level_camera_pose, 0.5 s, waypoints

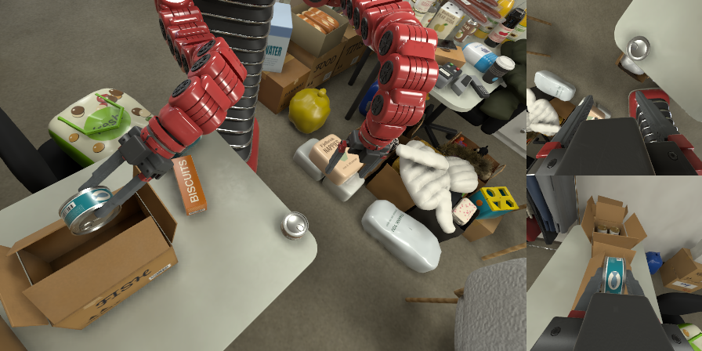R -208 471 211, -68 50 -53, -67 -14 73, 40. L 310 584 386, 0 100 0, -100 0 5, 80. Camera 1531, 14 85 51, 99 -16 0
R448618303432550447433486573040 L578646346500600500400500505080

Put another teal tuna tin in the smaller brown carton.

R438620297438557447436500576030
